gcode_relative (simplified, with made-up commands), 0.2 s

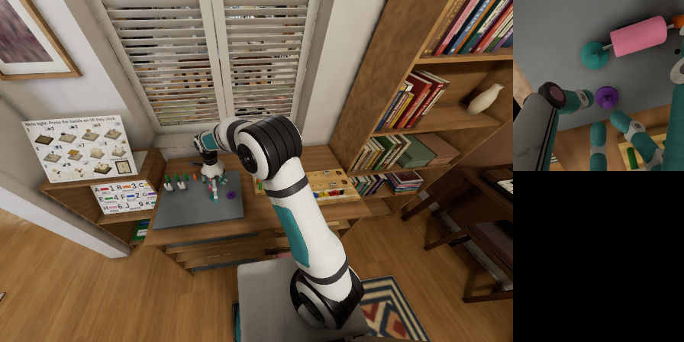R 565 295 147, 0 -1 -100, 32 -95 1, 27, tips 0 -21 146, 111 -36 131, 13 17 147, -13 17 146, -113 -37 129. Base. Head -8 48. Camera 20 177 814, 66 -10 -74, -14 -99 0

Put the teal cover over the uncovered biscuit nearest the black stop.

G91 G1 X3.2 Y26.7 Z-24.5 A0.0 B0.1 C-2.6 S27.2
